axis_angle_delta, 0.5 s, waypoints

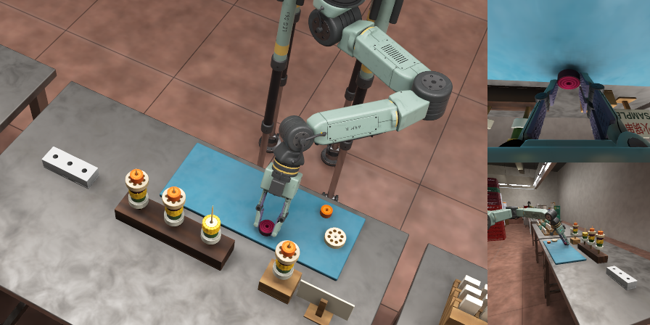R 796 -63 51, 49 -9 -86, 19 98 0, 37. Base. Camera 1695 -49 1457, -60 -6 -80, -20 98 8

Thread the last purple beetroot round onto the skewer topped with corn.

position: 1.5 -4.1 8.9; rotation: -0.04 -0.01 -1.00 1.7; gripper: 3.4
base: 0.0 0.0 0.0
